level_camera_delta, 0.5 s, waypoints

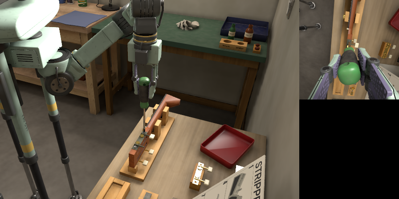R -4 418 664, 1 100 -4, 98 -1 -22, 33. Base. Camera 689, 1 57 82, 100 -3 0

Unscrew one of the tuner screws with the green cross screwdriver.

R500494500500524499491 B500500500
